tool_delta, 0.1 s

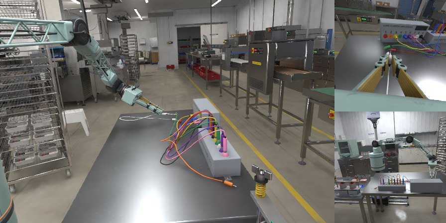R -75 404 1440, 84 51 -21, -24 0 -97, 12. Base. Camera 473, -2 27 96, 100 6 0

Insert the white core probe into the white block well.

R551507473498491499488 B500500500
